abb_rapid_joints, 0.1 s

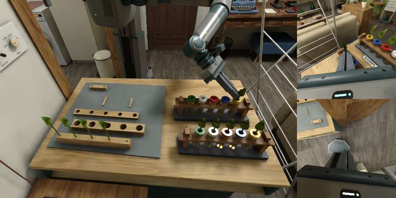R joints 127 38 -86 127 130 -93 92, 373 -141 1259, 0 0 -100, 0 -100 0, 4. L joints 77 96 -95 108 31 -81 -73, 419 839 1007, 15 79 -59, 98 -17 3, 4. Torso joints 748. Base. Camera 998 744 1485, -62 -33 -71, -43 90 -5
T_ROB_R: MoveAbsJ [127.1,38.1,-85.8,127.4,129.7,-93.2,91.6], vmax, fine, tool0;
T_ROB_R: g_MoveTo 4.0;
T_ROB_L: MoveAbsJ [76.9,96.1,-94.7,107.8,30.7,-81.0,-73.1], vmax, fine, tool0;
T_ROB_L: g_MoveTo 3.6;
Set_torso [747.8];
Set_base [0.0,0.0,0.0];

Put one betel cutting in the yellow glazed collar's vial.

T_ROB_R: MoveAbsJ [127.1,38.0,-85.8,127.3,129.7,-93.2,91.6], vmax, fine, tool0;
T_ROB_R: g_MoveTo 7.0;
T_ROB_L: MoveAbsJ [76.8,96.0,-94.7,107.8,30.8,-81.0,-73.2], vmax, fine, tool0;
T_ROB_L: g_MoveTo 19.6;
Set_base [0.0,-0.1,0.0];
